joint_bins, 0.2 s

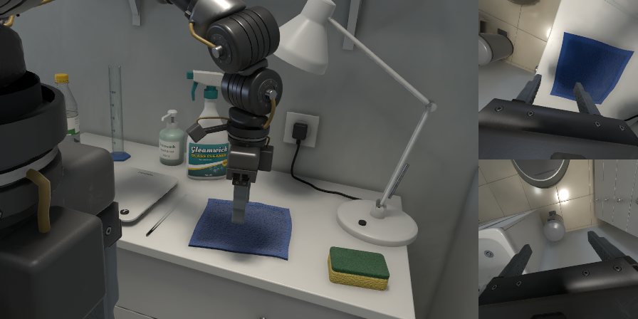R joints 140 -15 -132 88 -32 50 -159, 488 59 1050, 0 0 -100, 0 100 0, 110. L joints -41 123 15 99 -56 19 132, 447 559 897, 0 0 -100, -19 98 0, 64. Torso joints 667. Camera 608 -25 1237, -26 89 -39, 95 31 8

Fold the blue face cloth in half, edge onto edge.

128 128 128 128 128 128 128 255 123 127 129 127 131 126 128 128 128
